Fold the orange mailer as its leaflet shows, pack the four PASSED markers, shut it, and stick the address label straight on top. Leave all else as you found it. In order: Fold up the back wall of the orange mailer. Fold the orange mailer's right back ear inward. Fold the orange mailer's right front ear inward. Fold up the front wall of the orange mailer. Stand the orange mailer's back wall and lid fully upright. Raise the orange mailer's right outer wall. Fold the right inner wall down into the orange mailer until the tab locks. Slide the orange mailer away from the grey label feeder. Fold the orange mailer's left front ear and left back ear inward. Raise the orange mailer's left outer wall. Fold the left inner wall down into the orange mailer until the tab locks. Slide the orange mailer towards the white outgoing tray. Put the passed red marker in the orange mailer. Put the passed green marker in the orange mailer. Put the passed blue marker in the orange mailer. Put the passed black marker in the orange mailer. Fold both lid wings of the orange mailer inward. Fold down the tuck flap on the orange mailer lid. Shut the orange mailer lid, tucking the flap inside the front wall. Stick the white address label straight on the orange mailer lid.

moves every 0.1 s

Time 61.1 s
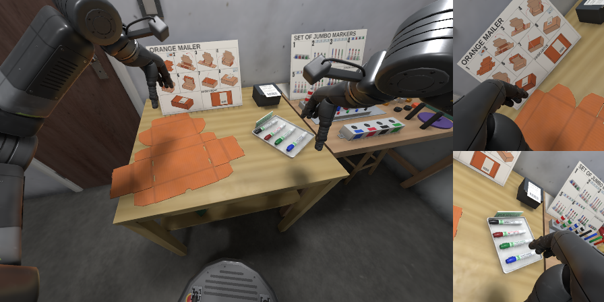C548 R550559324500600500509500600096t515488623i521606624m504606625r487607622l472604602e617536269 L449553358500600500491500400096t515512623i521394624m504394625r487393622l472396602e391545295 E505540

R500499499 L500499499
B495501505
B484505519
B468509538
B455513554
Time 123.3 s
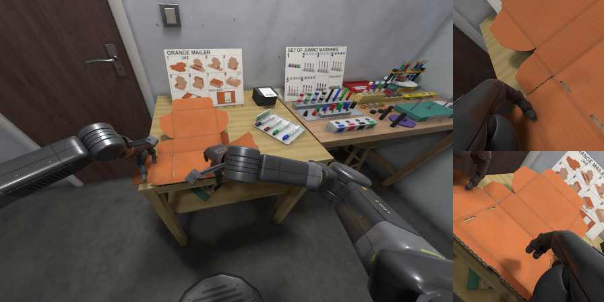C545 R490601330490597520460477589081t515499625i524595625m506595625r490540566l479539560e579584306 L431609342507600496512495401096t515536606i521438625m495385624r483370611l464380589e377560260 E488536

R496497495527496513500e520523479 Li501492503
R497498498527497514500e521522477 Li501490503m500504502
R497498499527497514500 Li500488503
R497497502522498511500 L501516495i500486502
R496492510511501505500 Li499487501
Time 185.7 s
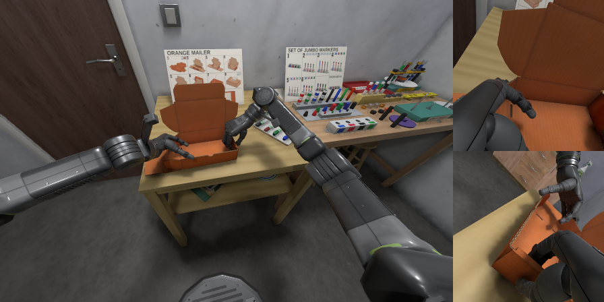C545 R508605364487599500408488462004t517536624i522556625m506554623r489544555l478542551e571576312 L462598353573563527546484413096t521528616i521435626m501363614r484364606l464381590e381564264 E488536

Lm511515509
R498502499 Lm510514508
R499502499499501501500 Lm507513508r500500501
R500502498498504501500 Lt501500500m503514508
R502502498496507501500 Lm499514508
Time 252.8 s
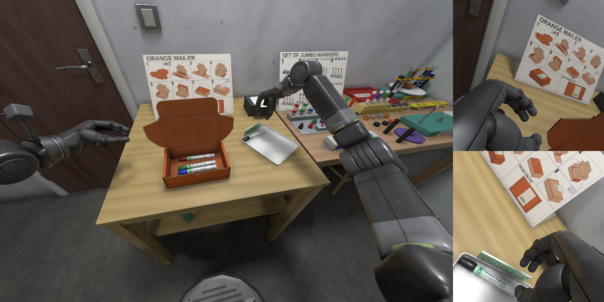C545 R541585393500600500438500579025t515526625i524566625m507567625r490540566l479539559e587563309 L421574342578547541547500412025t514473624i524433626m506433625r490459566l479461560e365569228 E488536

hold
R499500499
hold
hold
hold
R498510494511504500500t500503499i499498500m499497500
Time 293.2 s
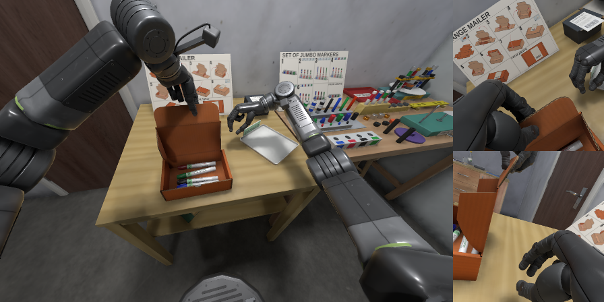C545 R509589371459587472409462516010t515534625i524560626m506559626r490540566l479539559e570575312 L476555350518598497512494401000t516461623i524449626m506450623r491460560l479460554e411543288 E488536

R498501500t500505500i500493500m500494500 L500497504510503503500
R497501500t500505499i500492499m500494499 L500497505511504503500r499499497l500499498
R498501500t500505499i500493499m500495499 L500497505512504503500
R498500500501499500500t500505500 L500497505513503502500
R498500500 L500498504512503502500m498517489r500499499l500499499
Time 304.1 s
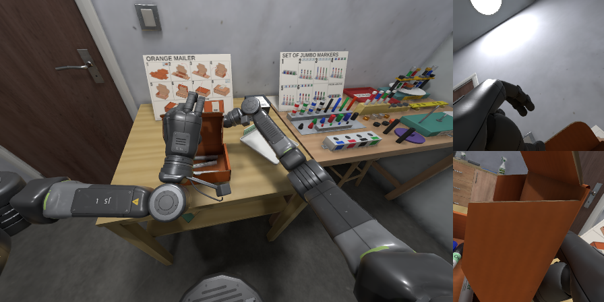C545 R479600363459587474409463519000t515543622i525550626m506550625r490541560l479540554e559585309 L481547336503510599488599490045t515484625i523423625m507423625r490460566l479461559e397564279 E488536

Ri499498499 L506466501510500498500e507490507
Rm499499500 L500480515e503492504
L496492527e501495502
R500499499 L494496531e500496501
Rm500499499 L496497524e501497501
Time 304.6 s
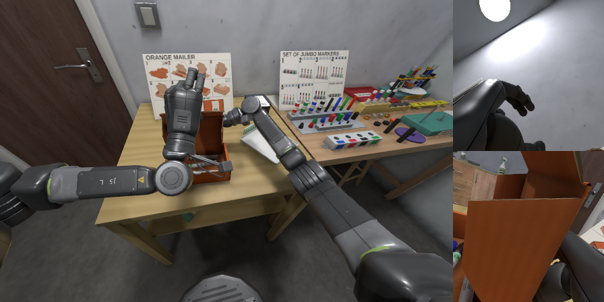C545 R479599363459587473409463519000t515542621i524549625m505549625r490541560l479540554e560585309 L481539346503503600490599497045t515483625i523423625m507423625r490460566l479461559e399560281 E488536

L498498512e501498500
hold
hold
hold
hold
hold
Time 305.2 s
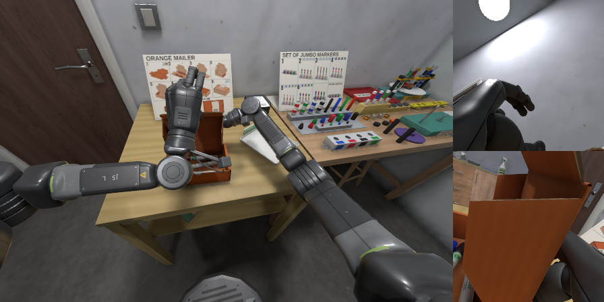C545 R479600363459587473409463519000t515542621i524549625m505549625r490541560l479540554e559585309 L481539348503503600490599497045t515483625i523423625m507423625r490460566l479461559e399559281 E488536

R503499496501502500500 L502506496500502500500
R506499493501503500500t500501501 L504513493500503500500
R506499494 L503515494500503500500
L502511497
Rt500501500 L501513494e500507499
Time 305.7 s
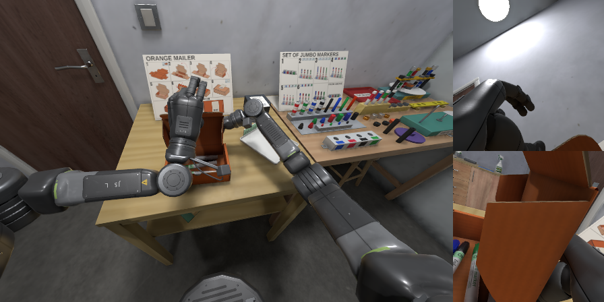C545 R481600362458587475410463521000t515543622i524550625m505550625r490541560l479540554e563587308 L482544347506503600490599497045t515483625i523423625m507423625r490460566l479461559e399563280 E488536

L501518488e501510499
L501523487501500500500e501514498
L501525489t500503500e502516497
L501525494t500504500e503515497
L500525498498500500500t500505500e502515496
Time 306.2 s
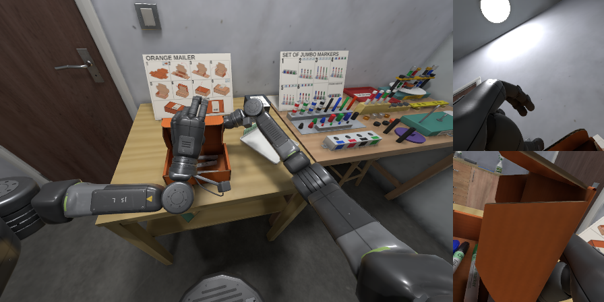C545 R481599362458587475410463521000t515543622i524550625m505550625r490541560l479540554e563587308 L483555342506503600490599498041t515480624i523423625m507423625r490460566l479461559e399569279 E488536

L498514506484500500500t500506500e497514493
L497503512469500499500t500507500e495511493
L497495514460500498500e499507497
L498495513460501497500t499508501e504494505
L498496512460501496500t498508501e506478511
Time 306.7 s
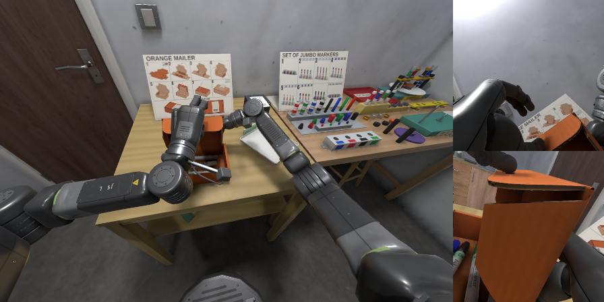C545 R481600362458587475410463521000t515543622i524550625m505550625r490541560l479540554e563587308 L481559347507548588492588453042t516481624i523423625m507423625r490460566l479461559e399572278 E488536

L498498512459501496500t498508501e508467515
L499502509459500496500e510467514
L500507502462500496500t497507500e511474512
L501510493466500496500
L502513485470501496500
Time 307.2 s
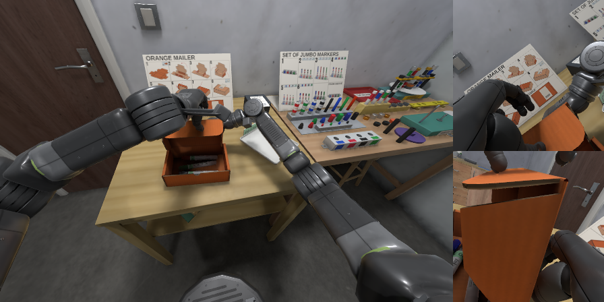C545 R481599361458587475410463521000t515543622i524550625m505550625r490541560l479540554e563587308 L481562348512591540496541409048t515486624i523423625m507423625r490460566l479461559e404558284 E488536

L502515482474501496500t498503500
L502520481477500497500
L502523482483500498500t500501500i500500501
L502523483t501490499i500504500m500504499r500500499l500500499
L502518486499500500500t502488499r500500497l500500498
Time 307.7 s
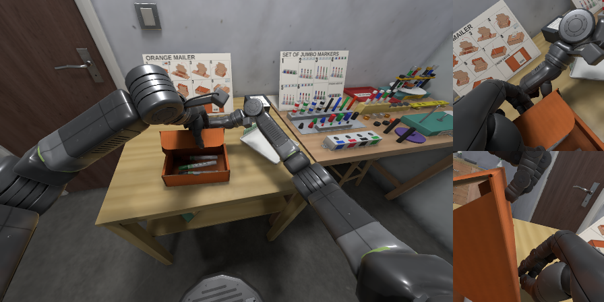C545 R481599361458587475410463521000t515543622i524550625m505550625r490541560l479540554e563587308 L483572338517598507497508400051t514489624i524422626m507423625r490460566l479461559e406560285 E488536

L501511492t501490500l500500497
Lr500500497
Lt501488499r500499498
hold
hold
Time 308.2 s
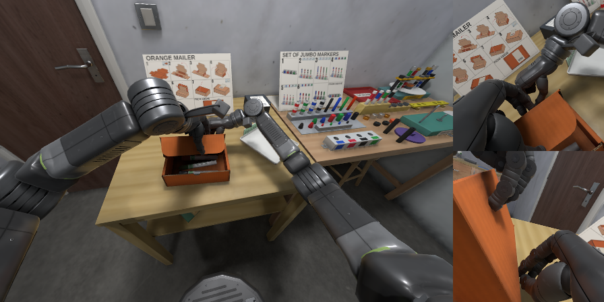C545 R481599362458587475410463521000t515543622i524550625m505550625r490541560l479540554e563587308 L483574337517598509497510400051t514489625i524423625m507423624r490459562l479461556e405562285 E488536

L499504502492500500500
L499507504482500498500t501485499i499504500m499505500r500500499l500499499
L500511503e506498503
L500512500499500500500t499494499i500503499
L499515497511499502500i500501500
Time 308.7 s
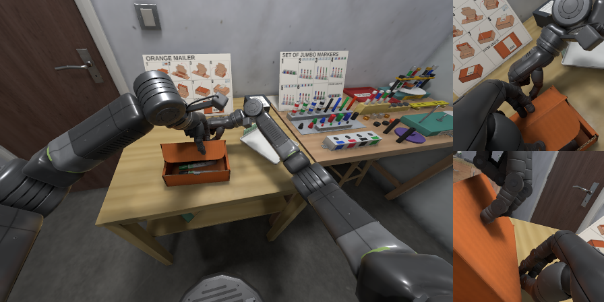C545 R481600362458587475410463521000t515543622i524550625m505550625r490541560l479540554e562587308 L483578337518598497497498400042t516484624i523427625m506427624r490459561l479460555e407562285 E488536

L499518497514499502500
L499514498511499501500t498493499r500499499l500500499
Lt498493500m500500501r500499498
Rt500501500 L499502501t497495500i500499500m500499501
Lt497496500
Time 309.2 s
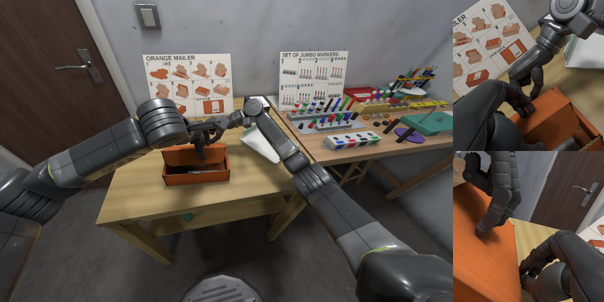C545 R481600362458587475410463522000t515543622i524550625m505550625r490541560l479540554e562587308 L483582337517598509498509400044t515486624i523426625m506427625r490458559l478460554e404566283 E488536

Lt498497500i500498500r500500501l501500501
Lm500499500r500501502
L500505498507500501500t499497500r500501502l500501502
L500511494515500502500t500497500r500501502
L501516489521500503500t500496500r500500502l500501502
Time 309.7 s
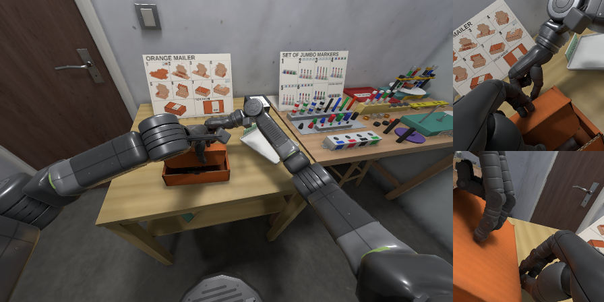C545 R481599362458587475410463522000t515543622i524550625m505550625r490541560l479540554e562587308 L483585335515597520498520402048t516488625i523425625m506425625r491459562l478461556e403568282 E488536

L501517488524500503500t500491499i500502500m500502500r499500501l501500500
L501513490518500502500t500486498i500504499m500504499r499499498l501499498
L500506495509500501500t500487499m500505499
L500500499503500500500t499492500i500501500m500504499r500500497l500500498
Lt499494499r500499497l500499498
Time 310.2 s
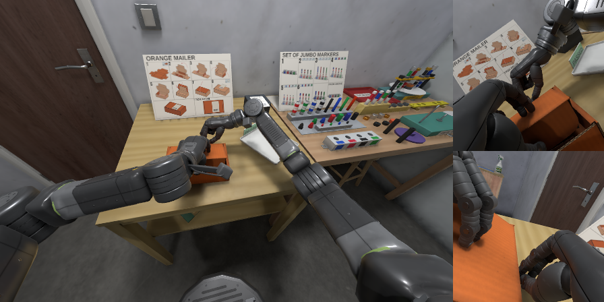C545 R481599362458587475410463522000t515543622i524550625m505550625r490541560l479540554e563587308 L483589333513591538497539408045t516485625i523426625m506424625r490459560l479460554e401575278 E488536

Lt499495499m500503499r500499498
L501500500497500499500t499497499i500499500r500499500
L501501500488500498500t499498500m500502500r500501502l501501502e503492505
L502502499480500498500m500502500r500501503
L501503500476500497500t500492500i500501500m500503500
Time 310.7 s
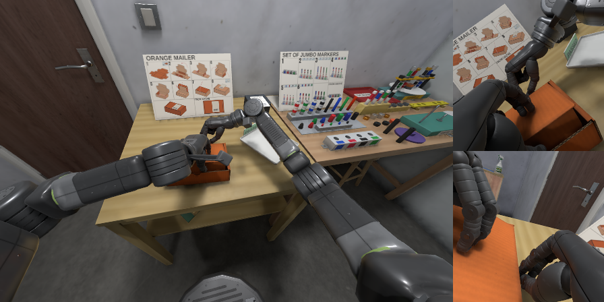C545 R481599362458587475410463521000t515543622i524550625m505550625r490541560l479540554e563587308 L484590332514597521498522402049t515488624i523425625m506423625r490459561l479460555e402572280 E488536

L501505501476500497500t500489499i500502500m500505499
L500506502478500497500t500489499r500500499
L500507503480500497500t500488499i500502500m500506499l500500499
L500509503483500497500t500492499m500504500r500499498
L500508502488500498500t500503500i500497500m500496501r500501504l500501504
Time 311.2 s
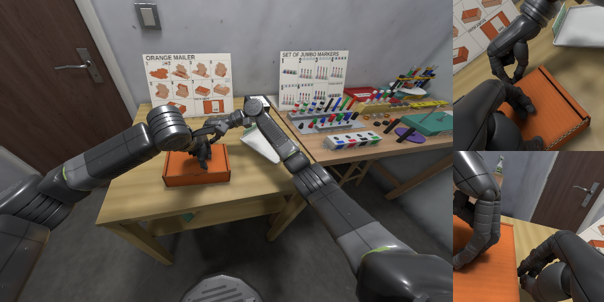C545 R481599361458587475410463521000t515543622i524550625m505550625r490541560l479540554e563587308 L484593332519597488498488401033t516477623i523428625m506430623r490459560l479460555e406571283 E488536

L500505500494500499500t499506501i500495501m500493502r500501505
L499504499m500490503
Li501495500m500489503r500500502l500500502
Lt500501500i501495500m500488503
L500499500500500500500i501495500m500488504r500500501
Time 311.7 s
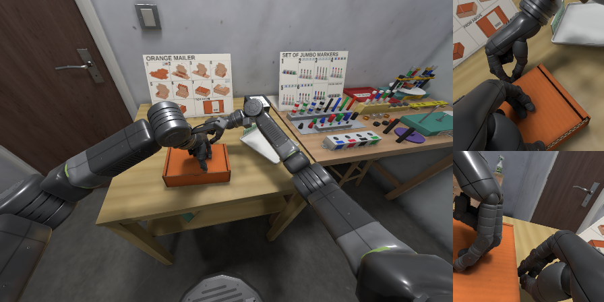C545 R481600362458587475410463521000t515543622i524550625m505550625r490541560l479540554e562587308 L484593333520597485498485401043t515483624i524424625m506428623r490460566l478461560e406571283 E488536

Lm500487504
Li500499500m500488504
Li500501500m500489503
L500502499i500502500m500488503
L500503500
L500507500m501488503
L499510501499500501500
